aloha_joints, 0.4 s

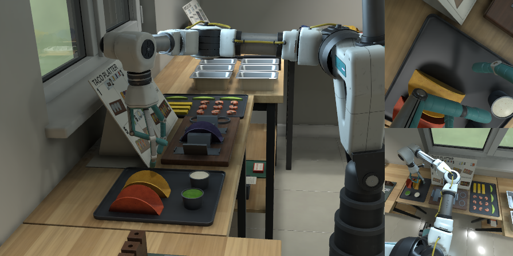R joints 98 12 -82 71 -91 99 64, 589 59 84, -1 -1 -100, -100 10 1, 85, tips 0 53 154, 41 24 199, -40 24 199. Torso joints 277. Camera 384 1229 614, 6 -93 -36, -100 -5 -4
[1.711, 0.216, -1.433, 1.235, -1.585, 1.735, 1.118, 0.49, 0.000, 0.053, 0.154, 0.041, 0.024, 0.199, -0.040, 0.024, 0.199, 0.277]

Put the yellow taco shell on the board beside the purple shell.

[1.716, 0.072, -1.443, 1.043, -1.609, 1.706, 1.066, 0.49, 0.000, 0.053, 0.154, 0.041, 0.024, 0.199, -0.040, 0.024, 0.199, 0.277]
